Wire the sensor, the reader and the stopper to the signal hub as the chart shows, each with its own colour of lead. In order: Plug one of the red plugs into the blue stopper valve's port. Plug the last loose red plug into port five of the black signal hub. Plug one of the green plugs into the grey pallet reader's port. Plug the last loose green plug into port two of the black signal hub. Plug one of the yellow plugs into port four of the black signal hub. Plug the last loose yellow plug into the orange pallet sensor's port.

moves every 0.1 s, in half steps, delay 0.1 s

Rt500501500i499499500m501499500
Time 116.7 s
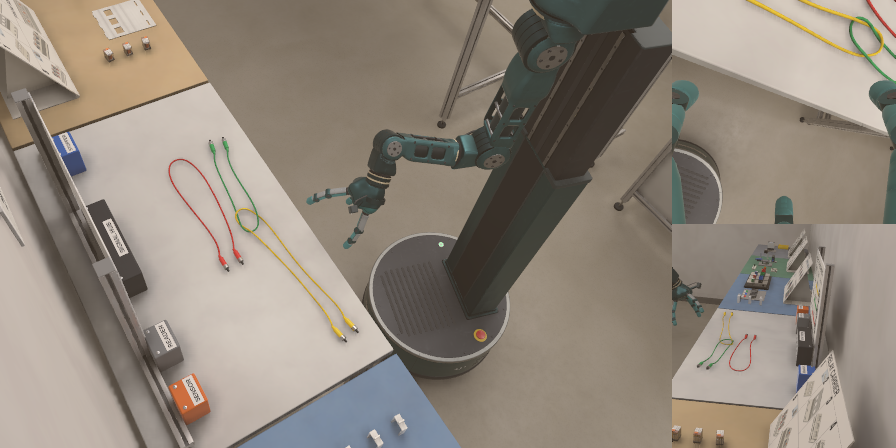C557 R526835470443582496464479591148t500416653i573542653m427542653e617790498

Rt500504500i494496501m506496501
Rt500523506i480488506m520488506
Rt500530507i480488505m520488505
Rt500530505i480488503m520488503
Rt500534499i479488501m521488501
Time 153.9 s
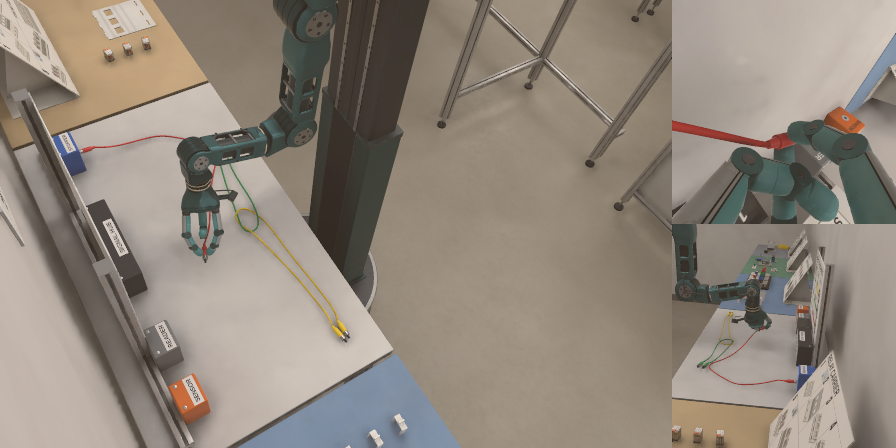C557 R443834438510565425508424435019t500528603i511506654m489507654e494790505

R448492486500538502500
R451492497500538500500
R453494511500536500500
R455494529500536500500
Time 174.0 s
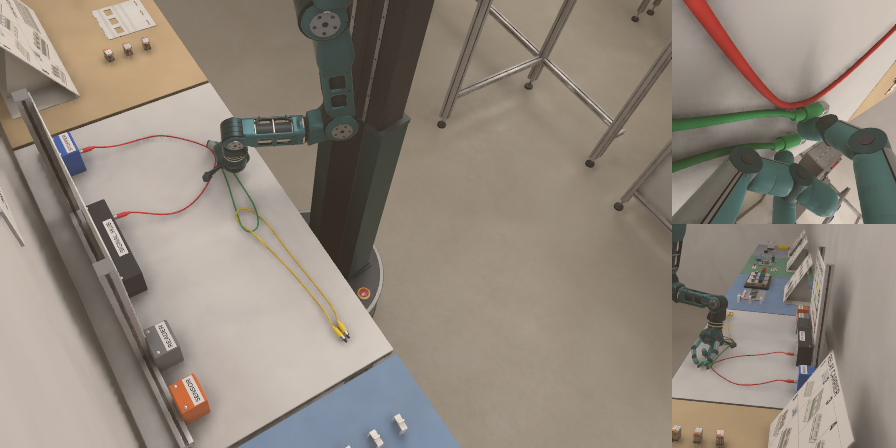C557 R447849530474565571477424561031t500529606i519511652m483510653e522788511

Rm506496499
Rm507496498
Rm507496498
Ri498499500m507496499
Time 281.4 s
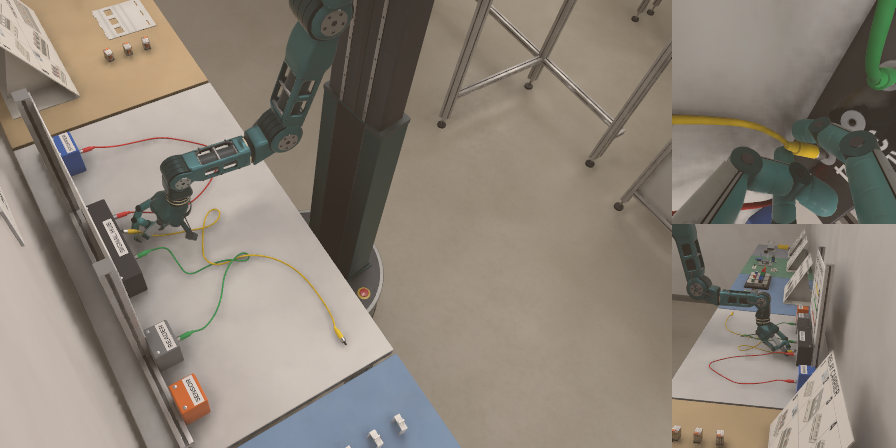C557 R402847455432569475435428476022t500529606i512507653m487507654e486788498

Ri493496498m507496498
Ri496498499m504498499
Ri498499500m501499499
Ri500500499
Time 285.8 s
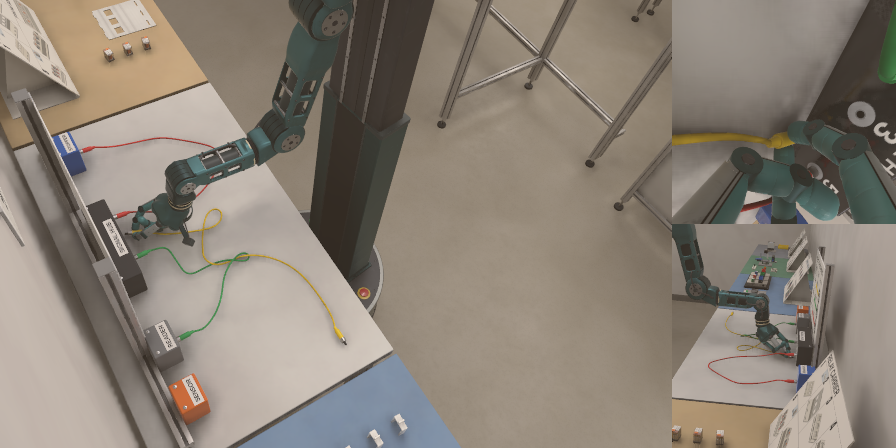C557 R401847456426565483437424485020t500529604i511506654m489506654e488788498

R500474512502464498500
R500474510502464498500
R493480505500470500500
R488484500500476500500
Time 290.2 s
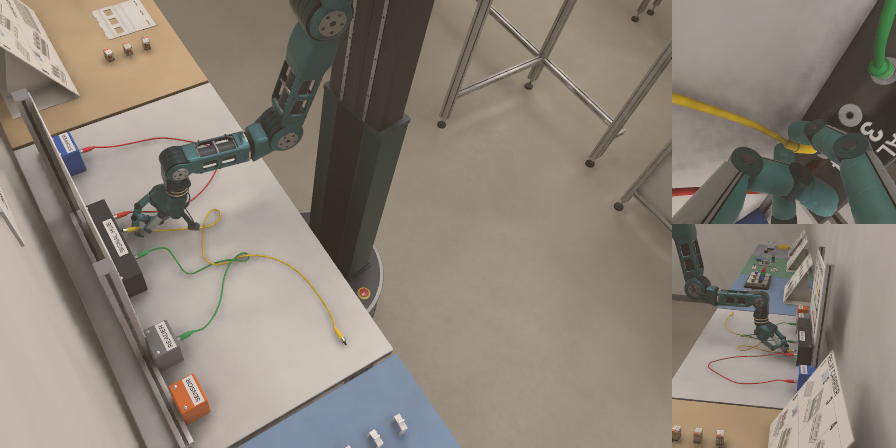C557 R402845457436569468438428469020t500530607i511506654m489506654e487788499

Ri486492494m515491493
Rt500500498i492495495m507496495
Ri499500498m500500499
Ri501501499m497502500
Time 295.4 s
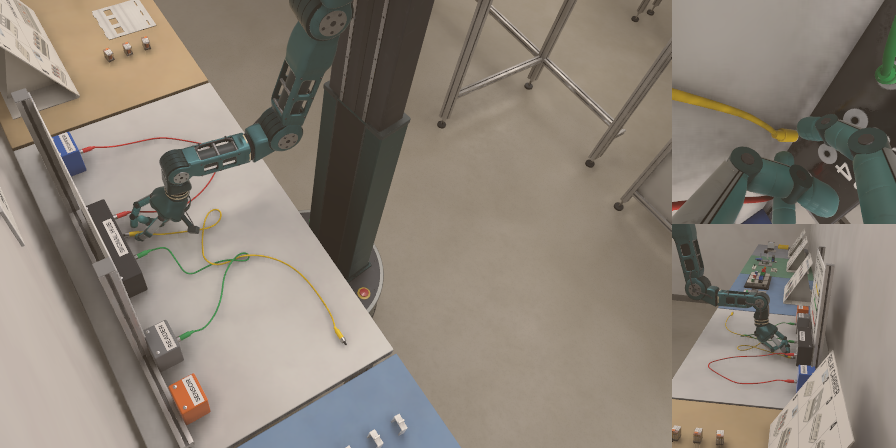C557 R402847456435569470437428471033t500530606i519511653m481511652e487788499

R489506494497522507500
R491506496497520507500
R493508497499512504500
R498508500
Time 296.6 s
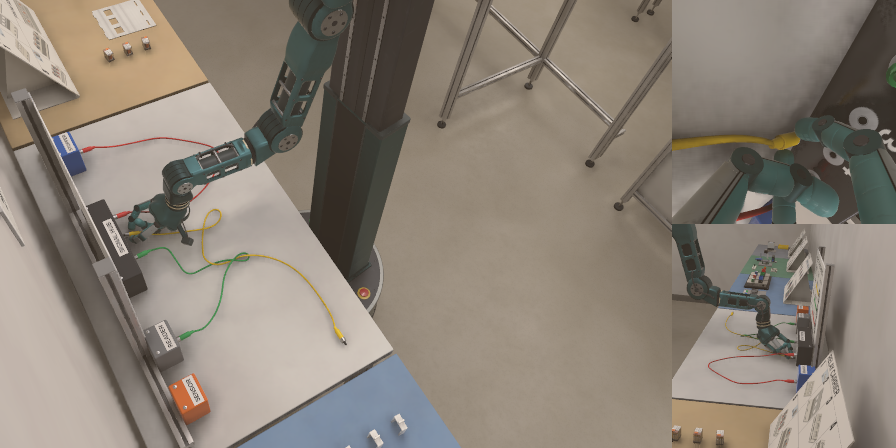C557 R399849455427565479437424482026t500530606i515509654m485509653e486788497

hold
Ri494497498m505497499
Ri492495497m508496498
Ri490494495m508495497
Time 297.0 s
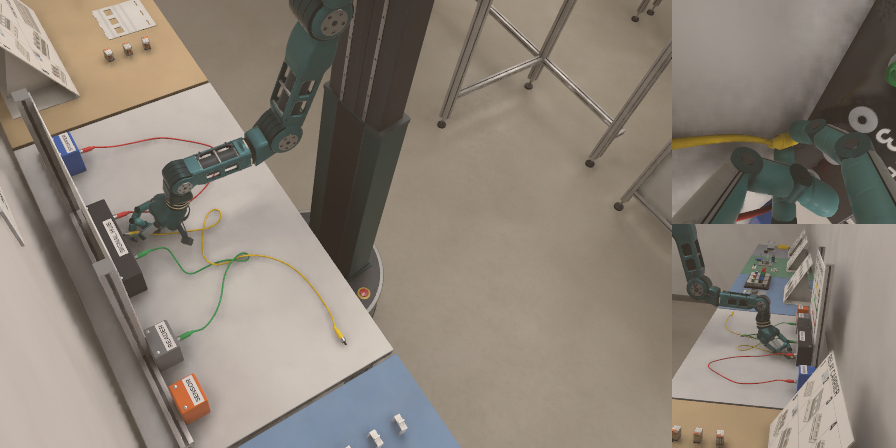C557 R399849455427565479437424482022t500530606i512507654m488507654e486788497

Ri489494495m509495496
Ri488493493m511494494
Rm512493493
Rt500499498
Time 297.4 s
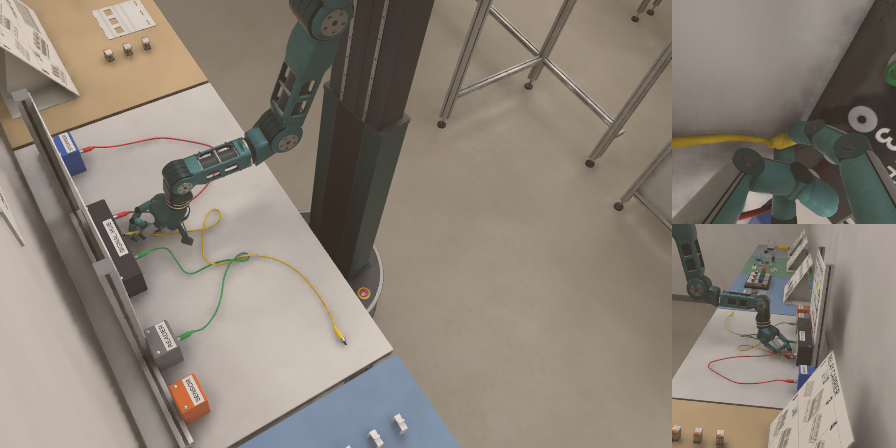C557 R399848455427565479437424482021t500530607i511506654m488507654e486788497

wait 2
R502496502
R502488502500498500500
R503478506500488500500
R504472509500478500500
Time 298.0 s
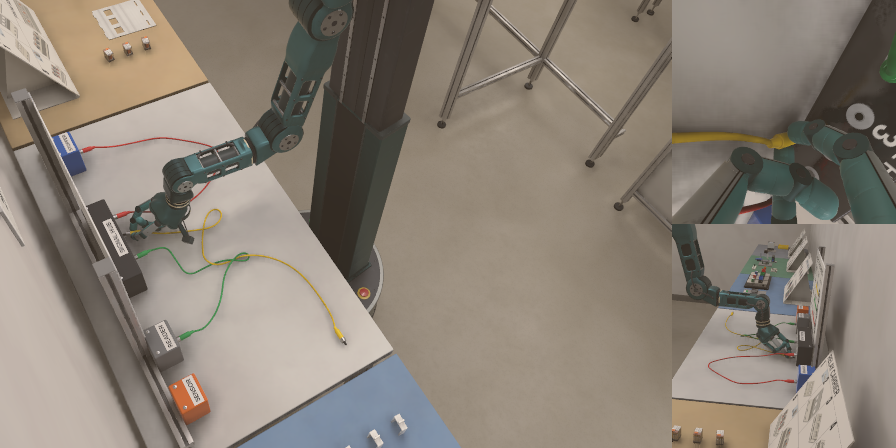C557 R399847456427565478438424481020t500529604i511506654m489506654e487788498

R505472513500470498500
R505474513502468498500
R497478507502472498500
R490482500500480500500
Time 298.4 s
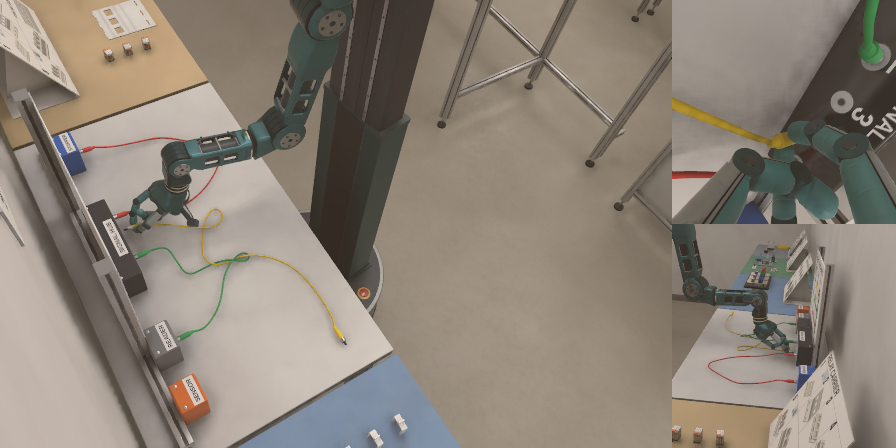C557 R401841458436567463442425466020t500529605i511506654m489506654e488788501

R489490498500490500500
hold
hold
hold
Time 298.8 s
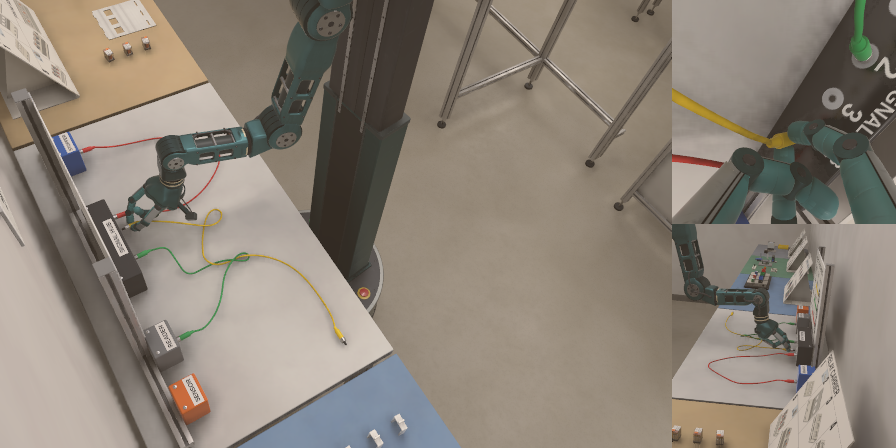C557 R399840457437567460444426464020t500529604i511506654m489506654e486788500

R488500490
R477500484
R479500486
hold
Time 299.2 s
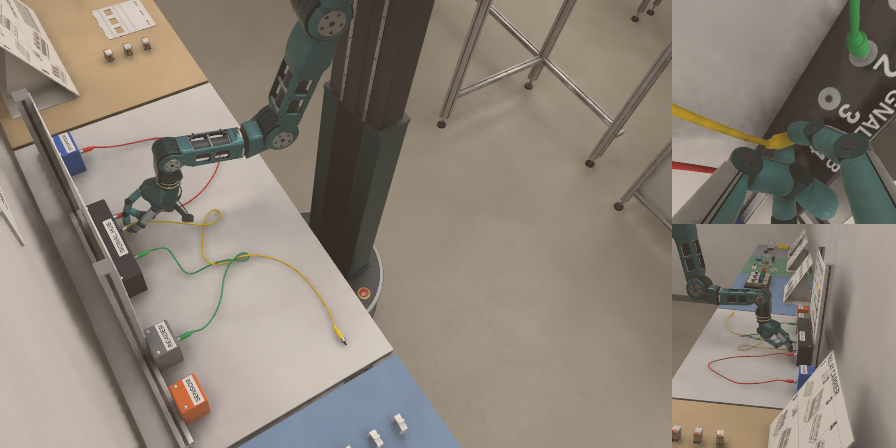C557 R397840456438567460444426464019t500529605i510506653m489506654e483787499

Rt500500498i491495495
hold
R493498495
Ri506504500m494504500
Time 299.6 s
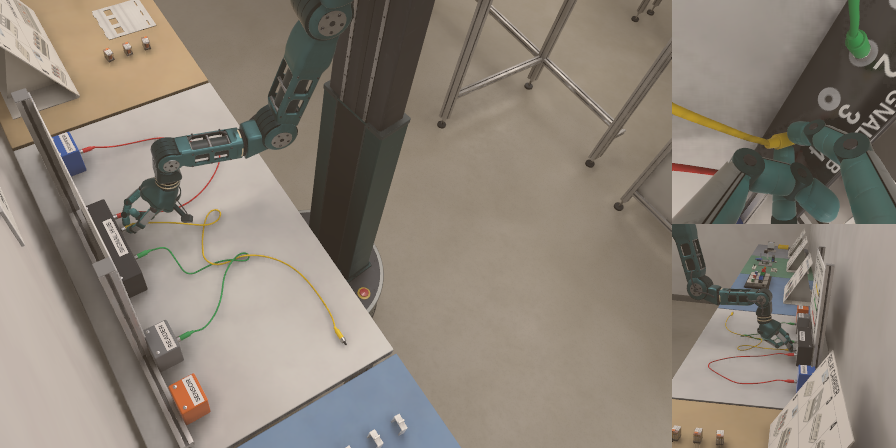C557 R397840456438567460444426464019t500529603i511506653m489506653e483787499

hold
Rt500500501i506503500m494503500
Ri505503500m495503500
Rt500500502i502501500m498501500
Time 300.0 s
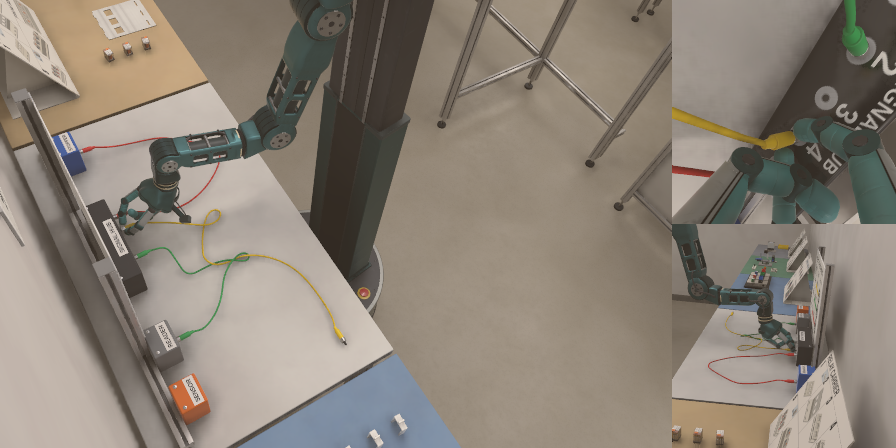C557 R396840455437567460444426464029t500529603i517510653m483510653e483787499

Rt500500502
Rt500501503i499500500m501500500
hold
hold
hold
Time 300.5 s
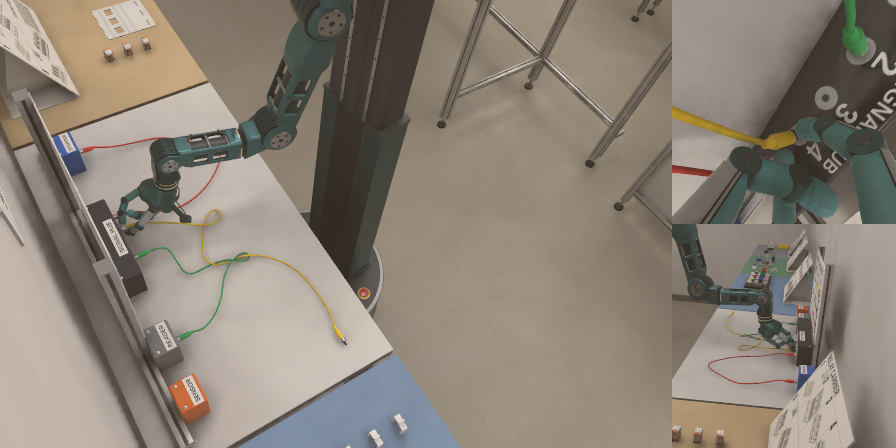C557 R396840455437567460444425464030t500530607i517510653m483510653e483787499

R510502508502500498500
R519504515
R524506518503500495500
R523506516503500495500
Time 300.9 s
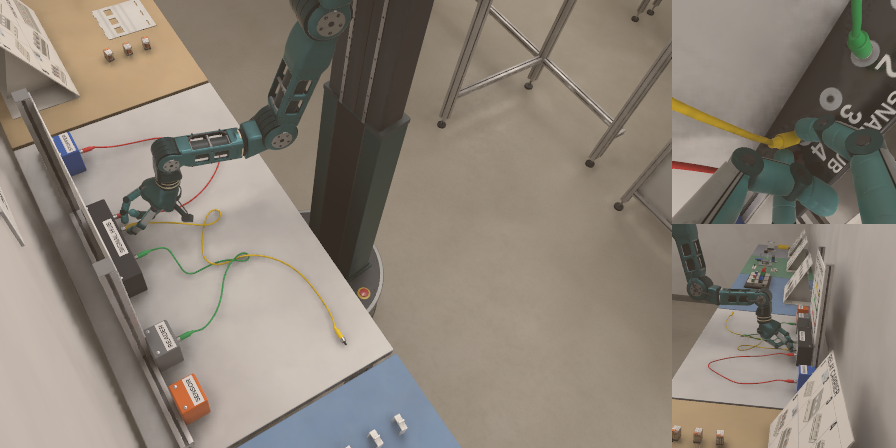C557 R398840457438568460443426463030t500530607i517510653m483510653e484787499

R514504509
hold
hold
hold
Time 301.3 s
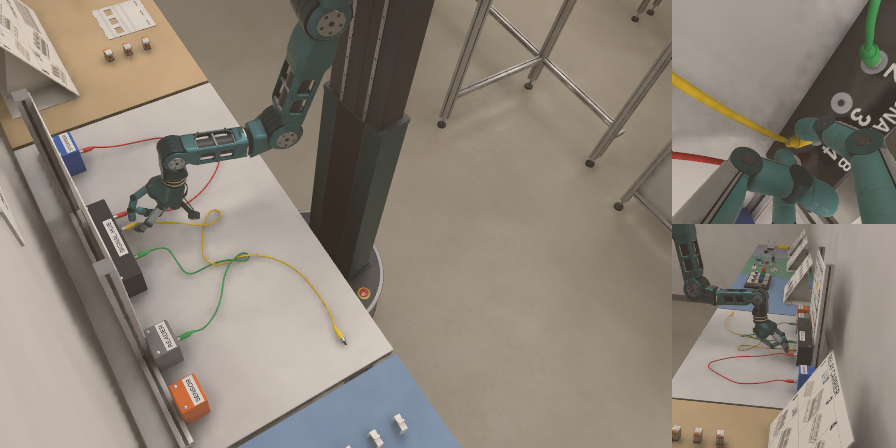C557 R401841459439569461442428462030t500530607i517510653m483510653e486788500

Ri492495500m508495500
Ri491495500m509495500
Ri491495500m509495500
Rm505497499
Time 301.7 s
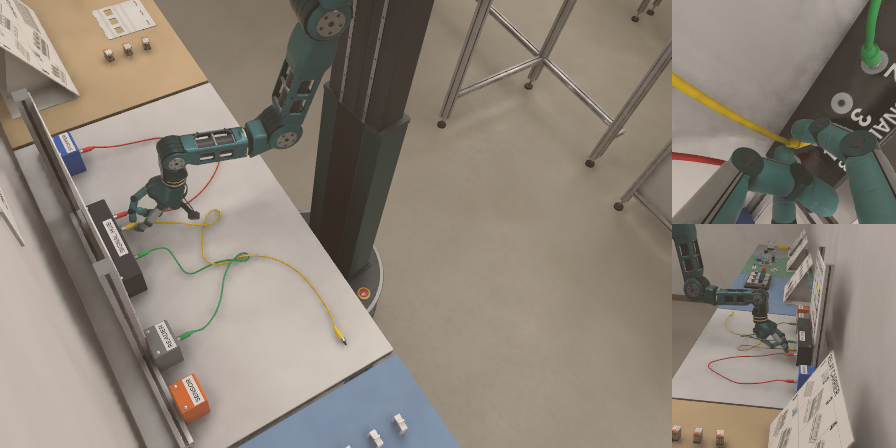C557 R401841459439569461442428462022t500530607i512507653m488507654e486788500

Ri492496498m507496498
Ri490494496m510494495
Ri487493493m512493493
Rt500500499i485492491m514492491
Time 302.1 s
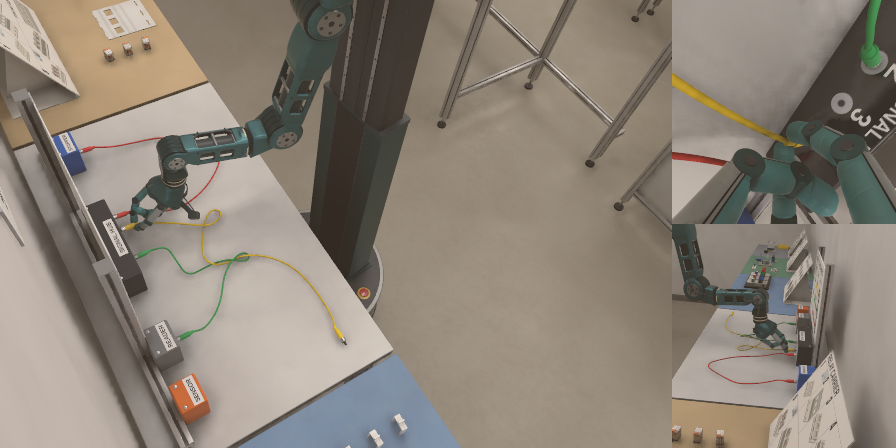C557 R401841459439569461442428462018t500530606i509505654m490506654e486788500

Rm515491490
Ri485492491m516491490
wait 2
R498496498
R495494495
R490494492
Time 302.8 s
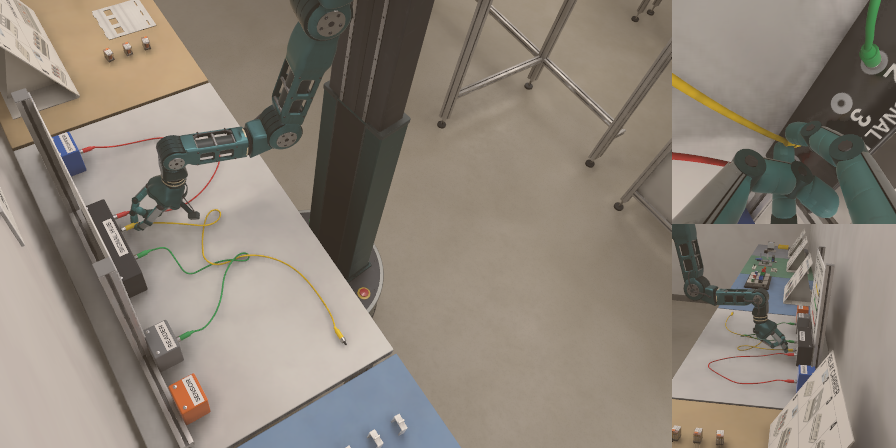C557 R401841459440570461442428462018t500530606i509505654m490506654e486788500

R486496491
R481498487t500499499i498499498m503498498
R479498486i497498497m505497497
R477496486t500499500i495497496m507496496
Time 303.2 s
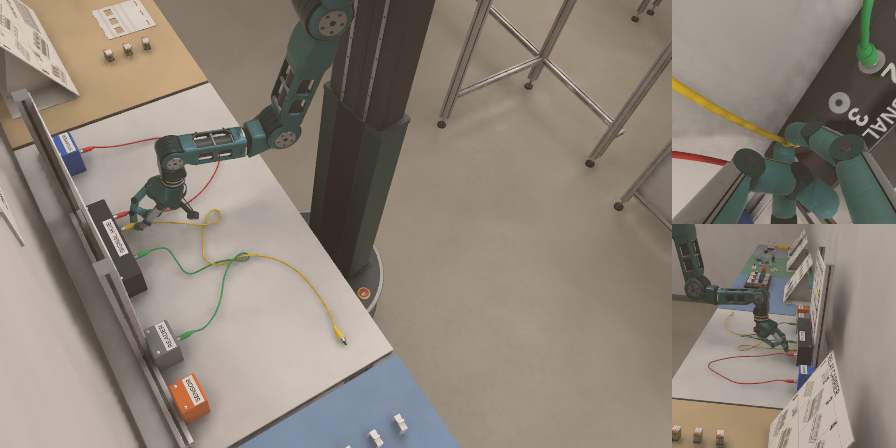C557 R401841458440570462441429462018t500529605i509505653m490506654e484787499

Rt500500501i493496496m510494495
R491498494i491495496m512493494
R496498499i489494495m514492493
R502498502
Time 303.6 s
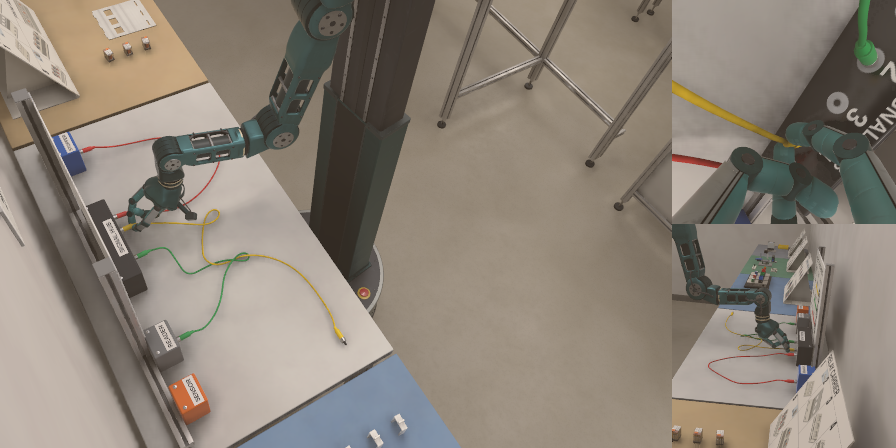C557 R400841458440570462441428462018t500529606i510506653m491505653e485787499

R505498505
hold
R505500503
hold
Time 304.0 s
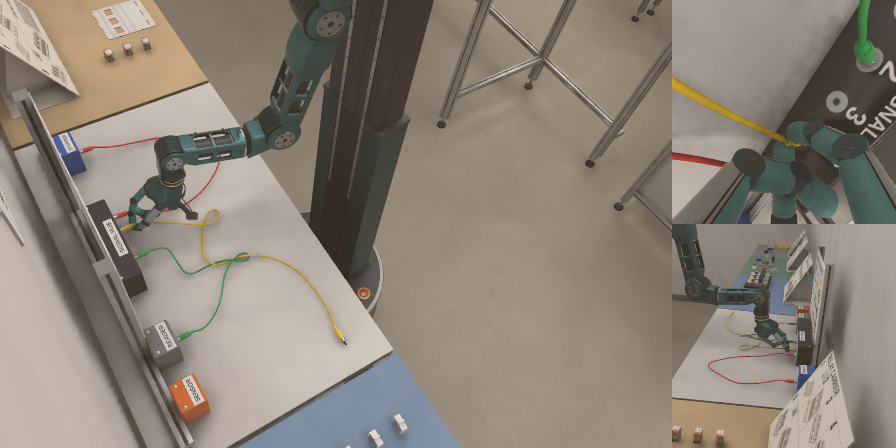C557 R400840458439569461442428462018t500529606i510506654m491505654e486788500

hold
Ri509505500m492505500
Ri508505499
Ri508505499m492505499
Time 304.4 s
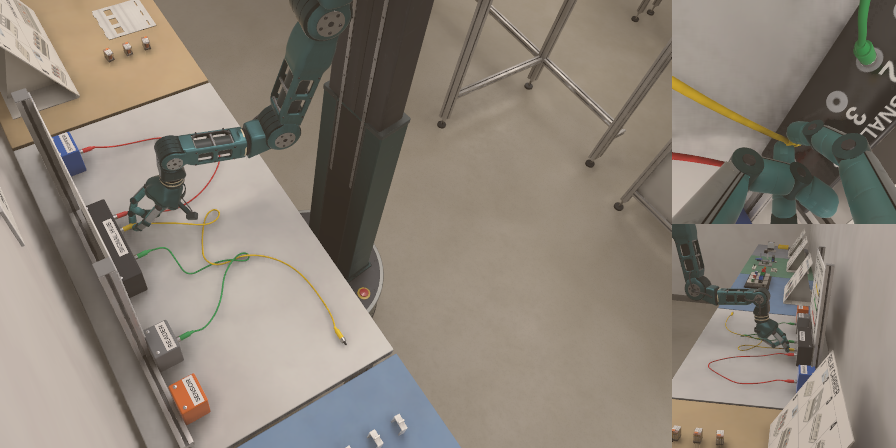C557 R400840458439569461442428462019t500529606i511506654m490506654e486788500

Rt500500501i507504500m491505500
Ri502501500m496502500
Rt500500498m498501500
hold
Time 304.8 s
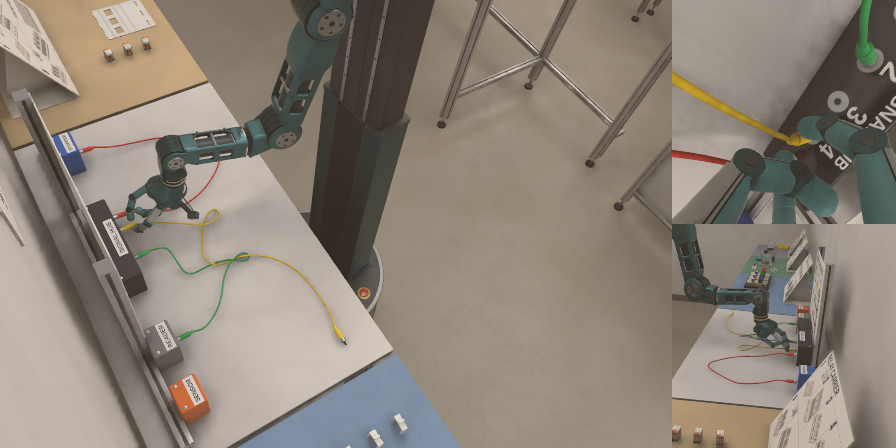C557 R401840458439569461442428462033t500529607i520511653m481511653e486788500

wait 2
Rt500500501
hold
Rt500500502
R502496502
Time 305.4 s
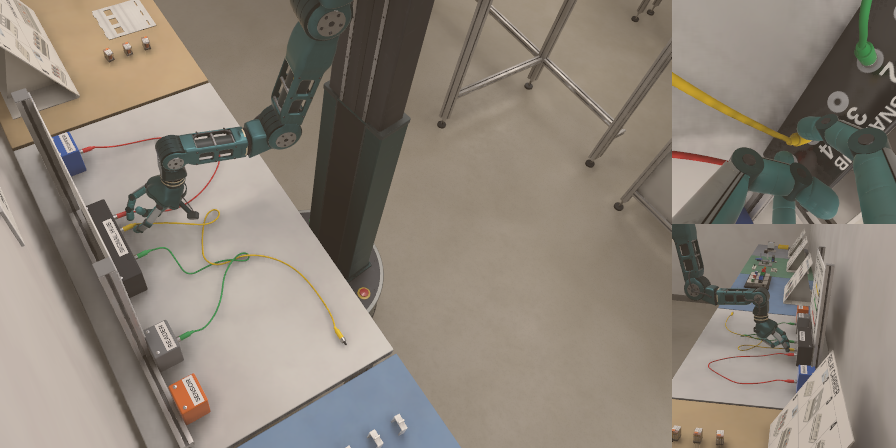C557 R401840458439569461442428462032t500529605i519511653m481511653e486788500

R509476504
R522458506500496500500
R550460494500488500500
R577474475500478500500
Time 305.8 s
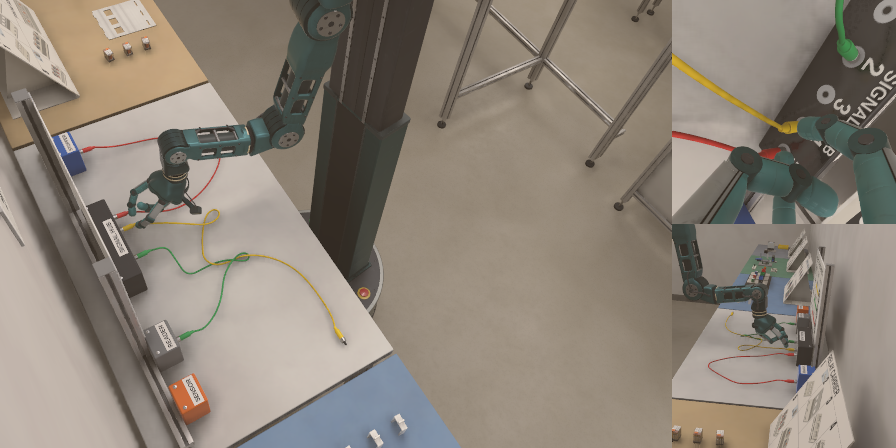C557 R406834458441569459443428460032t500529606i519511653m481511653e490789502

R592488460498470500500
R597496452498466500500
R598502450498464500500
R598504450498464498500
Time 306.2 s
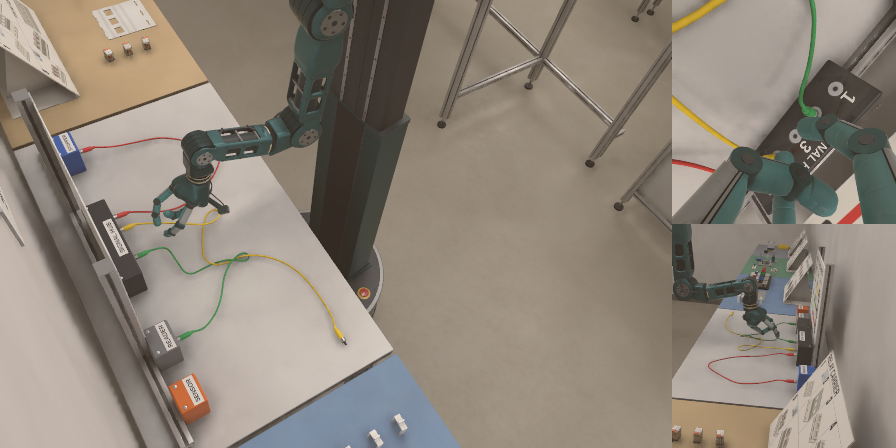C557 R426832449451569446454427449032t500529606i519511653m481511653e501790506

R598504450498464498500
R600502450498464500500
R600502450496466501500
R598502450496466499500
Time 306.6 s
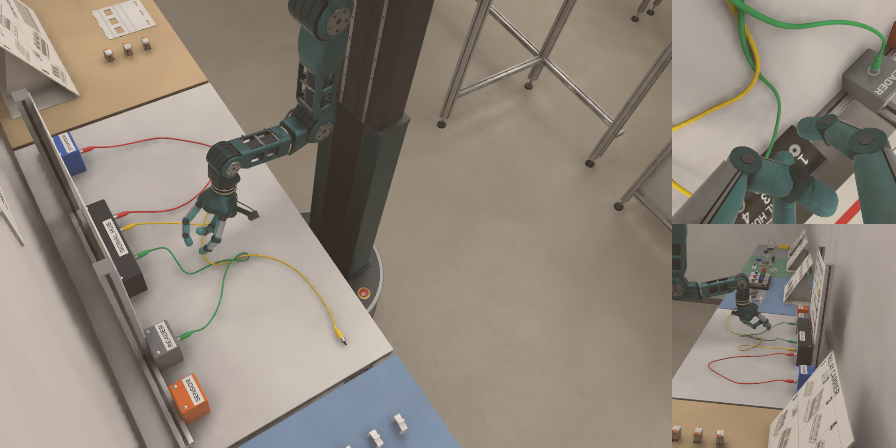C557 R444833439464568436466427441032t500529606i519511653m481511653e506790509

R598502448498464498500
R598502448498464500500
R598502448498464500500
R596502451498464498500
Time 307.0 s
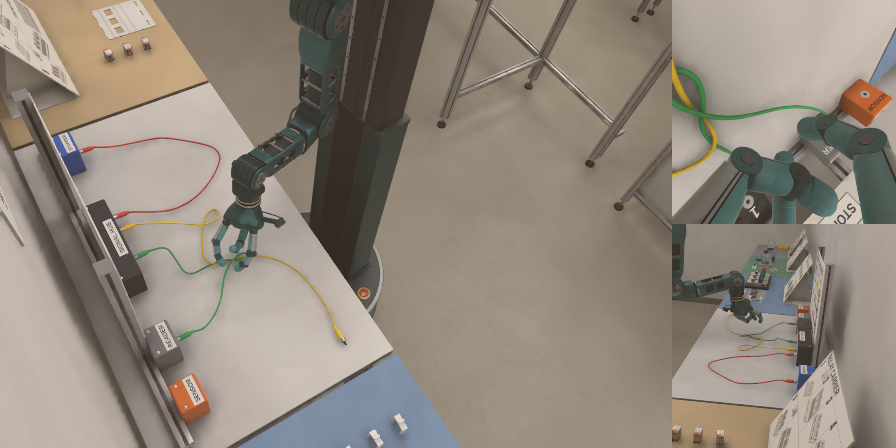C557 R465833428481567429482426435032t500529606i519511653m481511653e508790513

R598502448498464498500
R598502448498464500500
R598500448498464500500
R598500448498464498500
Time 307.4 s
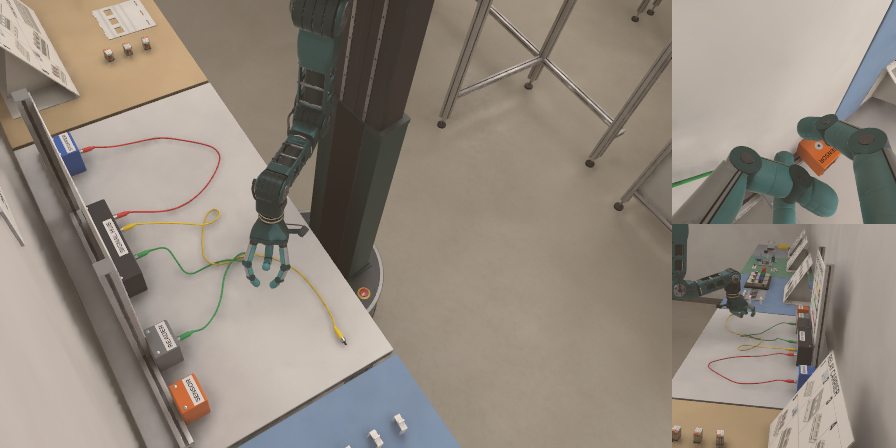C557 R486834418499566425499425434032t500529606i519511653m481511653e506790512

R598502448498464498500
R598502448498464498500
R598502448498466500500
R595502447498466500500
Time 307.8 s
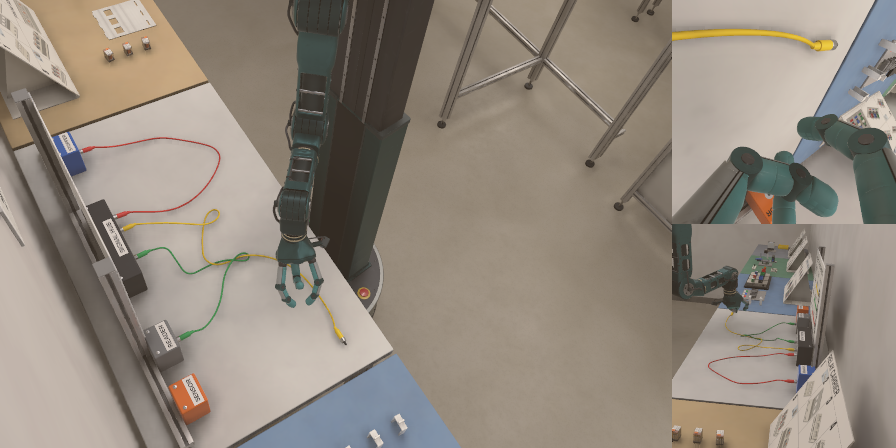C557 R510834405520565427517424437032t500529606i519511653m481511653e504790502

R596504449498464500500
R590508452500466498500
R561528468500478498500
R529544484500490498500
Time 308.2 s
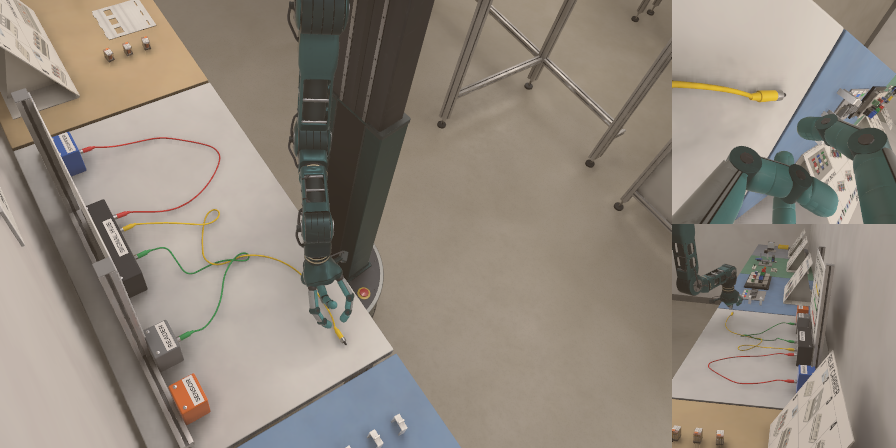C557 R528837396535565432530424443032t500529606i519511653m481511653e506788490

R506536499500496500500
R500512502
hold
hold
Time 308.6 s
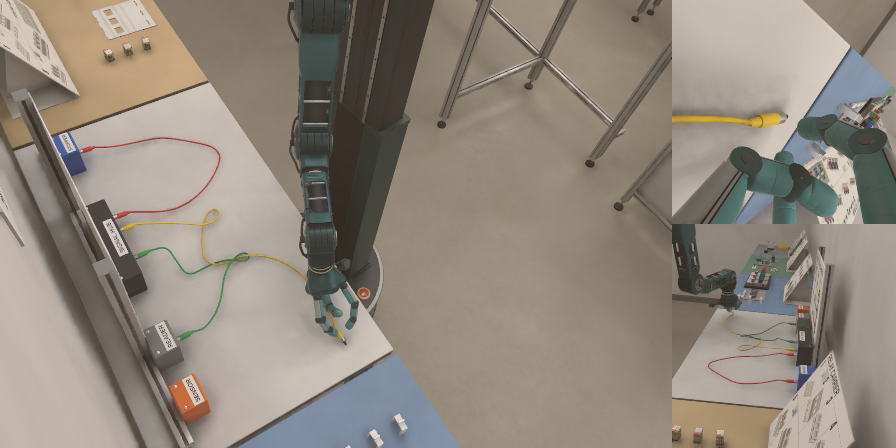C557 R529841395537565433531424443032t500529606i519511653m481511653e507788490

hold
hold
R499514496500492500500
R497528494500484500500
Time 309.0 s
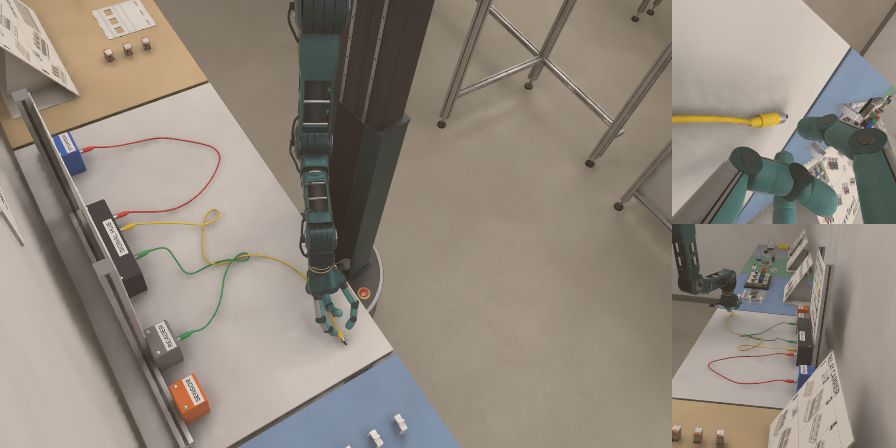C557 R529842395538565434532424444032t500529606i519511653m481511653e506788489

R497532494500486500500
R498528498
R500520500
R500514500
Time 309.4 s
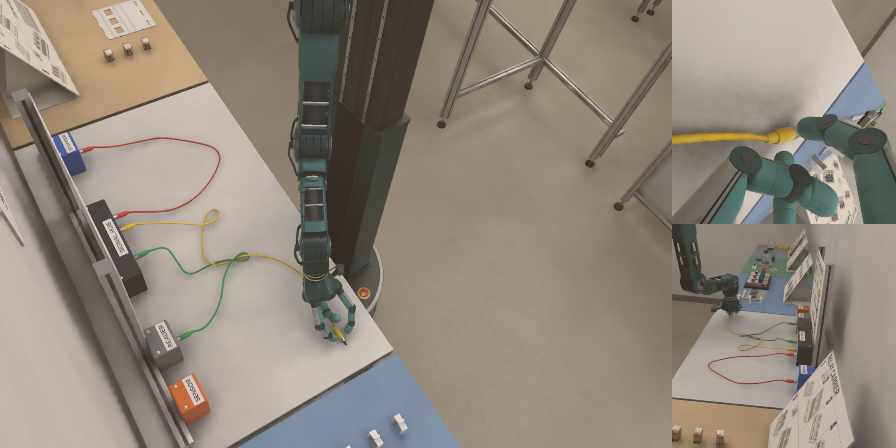C557 R529848395542565436535424446032t500529606i519511653m481511653e506788487

hold
hold
R500500500
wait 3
R500500502
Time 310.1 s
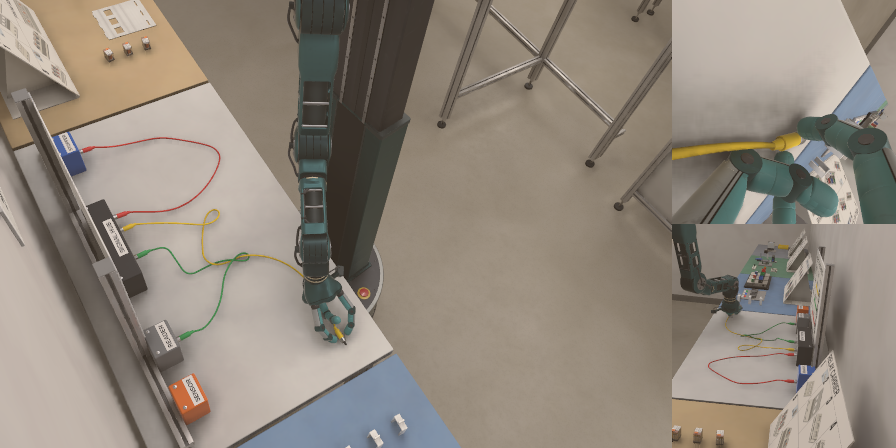C557 R529849395542565436536424446032t500529606i519511653m481511653e506788487

hold
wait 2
Ri494497500m506497500
Ri494497501m506497501
Ri494497501m506497501
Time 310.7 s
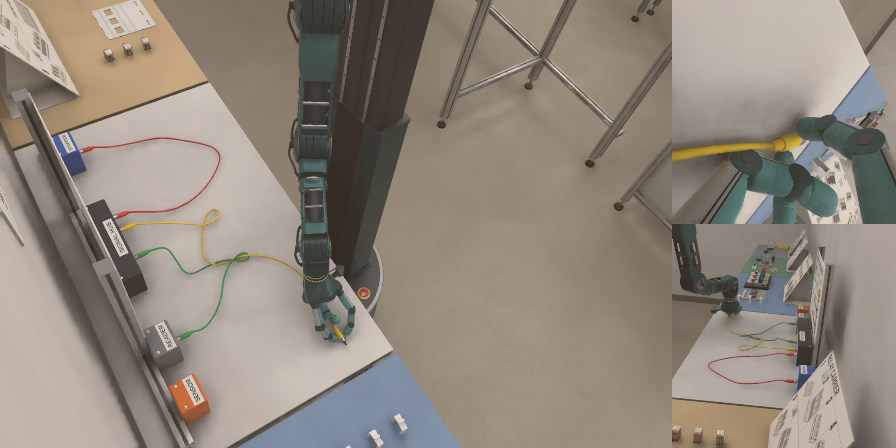C557 R529849395542565436536424446029t500529606i517510653m483510653e506788487

Ri494496499m507496499
Ri493496499m507496498
Ri493496499m508495498
Ri493496498m508495497
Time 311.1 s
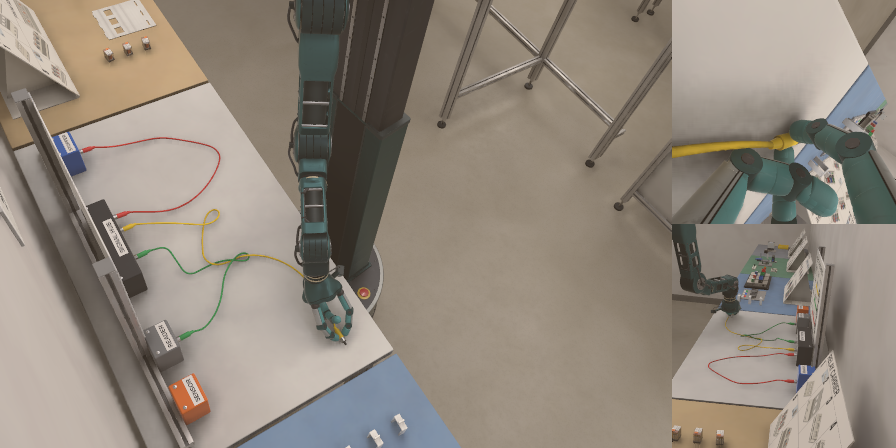C557 R529849395542564436535423446022t500529606i512507654m488507654e506788487

Ri491495496m509495496
Ri488493494m512493494
Ri488493493m512493493
hold
Rt500500498i488493493
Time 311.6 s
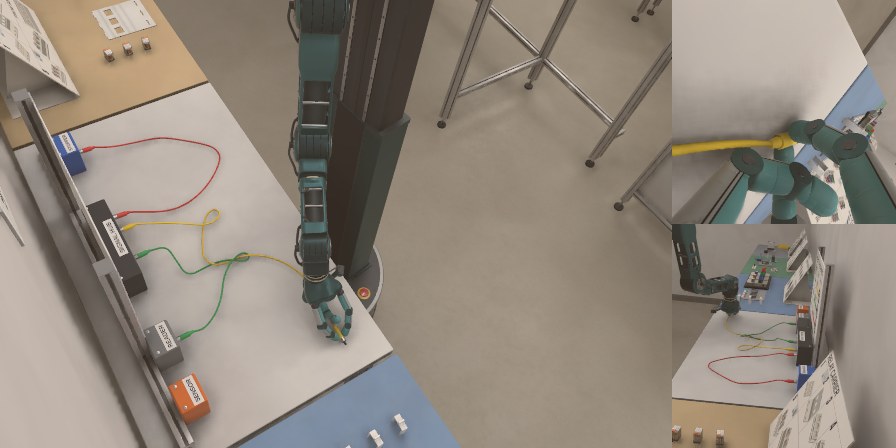C557 R529848395542564436535423446021t500529606i512507654m489507654e506788487

R500502502m512493493
R500496502
R500484502
R500450500
R500426498
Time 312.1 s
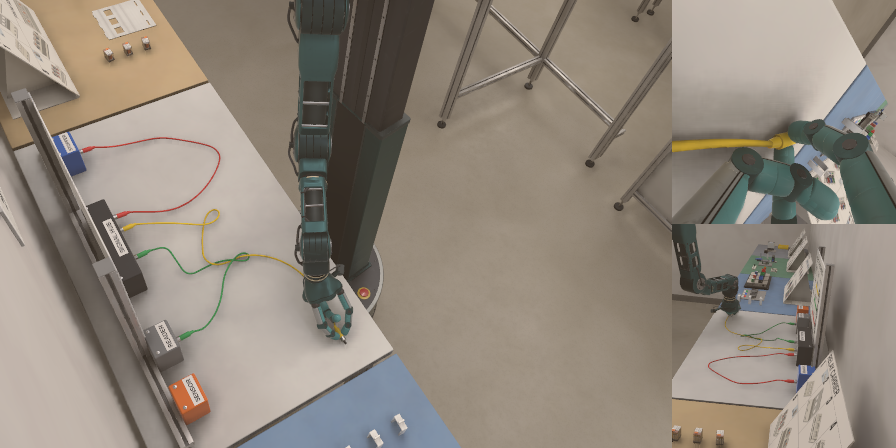C557 R529846395542565436536424446020t500529604i511507654m489506654e506788488

R500444500
R502478500
hold
R500500498
